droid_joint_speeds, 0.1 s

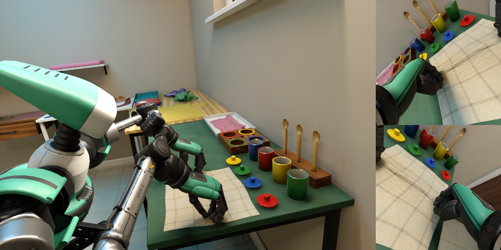R joints 117 67 -72 137 66 -87 68, 522 -168 794, 4 0 -100, 100 1 4, 0, tips 15 39 123, 22 54 125, 3 54 125, -13 57 122, -28 59 109. L joints 124 37 -81 126 63 -96 86, 523 31 794, 4 -1 -100, -100 0 -4, 0, tips 15 -40 123, 21 -53 124, 4 -53 124, -12 -56 121, -28 -61 111. Torso joints 30. Base. Camera 441 -627 1189, 11 94 -31, 98 -15 -11

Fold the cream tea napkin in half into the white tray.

[-0.01, 0.01, 0.00, 0.03, 0.00, 0.00, 0.02, 0.84, -0.002, -0.033, -0.002, -0.004, 0.024, -0.005, 0.002, 0.038, -0.001, 0.000, 0.023, -0.001, 0.000, 0.031, 0.000, 0.00, 0.00, 0.01, 0.02, 0.01, -0.02, 0.01, 0.80, 0.001, 0.024, 0.000, 0.002, -0.029, -0.001, 0.000, -0.040, 0.001, 0.000, -0.020, 0.000, 0.003, -0.021, -0.007, 0.000, 0.000, 0.000, 0.00]
